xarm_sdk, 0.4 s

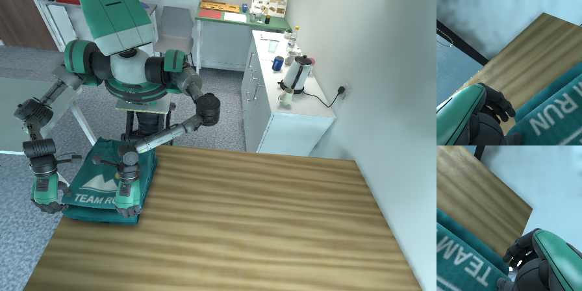R 615 -123 106, -15 -1 -99, 99 1 -15, 25, tips 15 27 124, 21 66 125, 4 66 125, -13 67 122, -28 69 110. L 616 105 105, -13 1 -99, -99 6 13, 25, tips 15 -27 125, 21 -67 125, 4 -67 125, -13 -67 122, -28 -69 109. Base. Camera 913 361 829, -64 7 -76, -1 99 10
right.set_servo_cartesian([614.8, -122.7, 106.0, -171.2, 0.7, 90.9])
right.set_gripper_position(218)
right.move_thumb(14.7, 26.8, 124.3)
right.move_index(21.1, 66.4, 125.4)
right.move_middle(4.3, 66.4, 125.3)
right.move_ring(-12.5, 66.8, 121.5)
right.move_little(-28.0, 69.0, 109.6)
left.set_servo_cartesian([616.2, 105.3, 105.4, 172.3, 0.4, -93.6])
left.set_gripper_position(220)
left.move_thumb(14.8, -27.0, 124.5)
left.move_index(20.9, -66.6, 125.2)
left.move_middle(4.1, -67.1, 125.5)
left.move_ring(-12.7, -67.5, 121.9)
left.move_little(-27.8, -69.3, 109.0)
base.move(0.0, 0.0, 0.0)

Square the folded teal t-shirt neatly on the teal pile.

right.set_servo_cartesian([615.1, -122.6, 102.8, -171.3, 0.7, 90.4])
right.set_gripper_position(222)
right.move_thumb(14.9, 26.6, 124.3)
right.move_index(21.2, 66.6, 125.1)
right.move_middle(4.3, 66.3, 125.4)
right.move_ring(-12.6, 67.2, 121.6)
right.move_little(-27.9, 69.3, 109.6)
left.set_servo_cartesian([616.3, 105.0, 102.4, 172.3, 0.4, -93.2])
left.set_gripper_position(221)
left.move_thumb(15.2, -27.2, 123.7)
left.move_index(20.8, -66.8, 125.3)
left.move_middle(4.1, -67.2, 125.2)
left.move_ring(-12.8, -67.8, 122.0)
left.move_little(-27.7, -69.7, 108.9)
